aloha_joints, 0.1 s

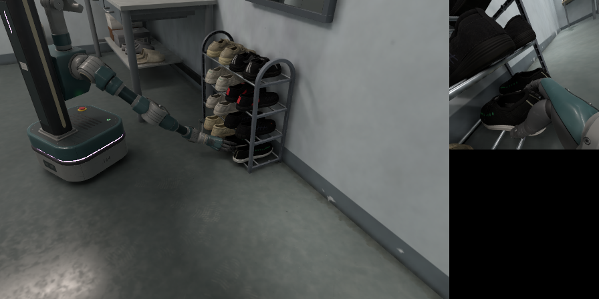R joints 26 48 -60 44 -27 -56 -159, 520 -651 72, 81 -43 -40, -41 -90 16, 86, tips 13 -3 125, 21 96 125, 1 98 125, -16 99 122, -23 82 110. Torso joints 52. Base. Camera -788 -1396 1057, 71 42 -57, 52 -85 2
[0.461, 0.846, -1.052, 0.766, -0.475, -0.970, -2.770, 0.89, 0.013, -0.003, 0.125, 0.021, 0.096, 0.125, 0.001, 0.098, 0.125, -0.016, 0.099, 0.122, -0.023, 0.082, 0.110, 0.052, 0.000, 0.000, 0.000]

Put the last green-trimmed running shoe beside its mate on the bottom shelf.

[0.461, 0.845, -1.052, 0.765, -0.476, -0.970, -2.769, 0.95, 0.013, -0.012, 0.122, 0.021, 0.094, 0.125, 0.001, 0.093, 0.126, -0.016, 0.094, 0.123, -0.030, 0.090, 0.109, 0.052, 0.000, 0.000, 0.000]
